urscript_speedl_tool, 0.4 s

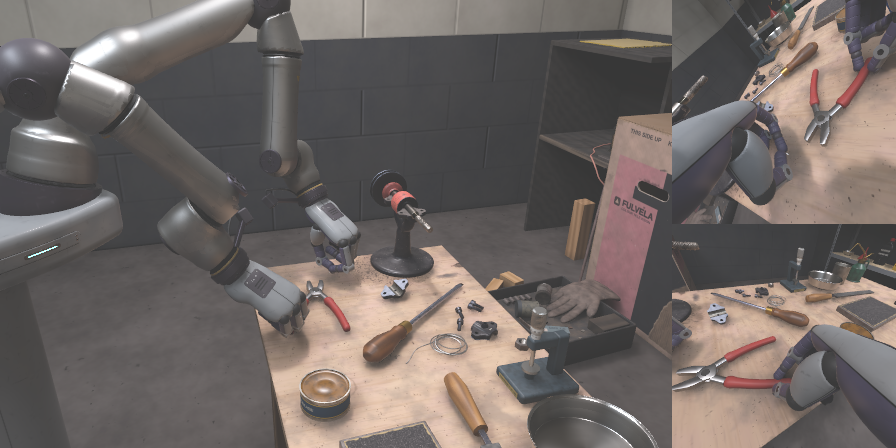R -77 542 802, 17 89 41, 84 9 -53, 0, tips 16 38 136, 23 57 138, 5 32 79, -11 28 71. L -7 551 983, 0 100 0, -79 0 61, 0, tips 17 -43 112, 23 -54 113, 6 -32 84, -11 -28 73. Camera 558, 0 41 91, 100 1 0

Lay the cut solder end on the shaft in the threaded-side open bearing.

speedl(in_tool([0.000, 0.000, 0.000, 0.00, 0.00, 0.00]), a=5) # right
rq_move(255) # right
set_thumb([0.000, 0.000, 0.000]) # right
set_index([0.000, 0.000, 0.000]) # right
set_middle([0.000, 0.000, 0.000]) # right
set_ring([0.000, 0.000, 0.000]) # right
speedl(in_tool([0.000, 0.000, -0.023, 0.00, 0.00, 0.00]), a=5) # left
rq_move(255) # left
set_thumb([0.000, 0.000, 0.000]) # left
set_index([0.000, 0.003, 0.002]) # left
set_middle([0.000, 0.000, 0.000]) # left
set_ring([0.000, 0.000, 0.000]) # left
